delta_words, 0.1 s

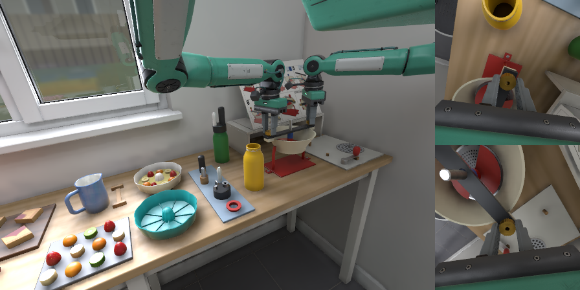R 356 264 811, 1 100 0, 6 0 100, 27. L 170 263 724, 0 100 0, -59 0 81, 27. Base. Camera 440, -3 39 92, 100 8 0

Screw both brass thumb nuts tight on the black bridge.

R left 1 up 1 cw 31 close 3 L up 1 cw 31 close 3 B500500500
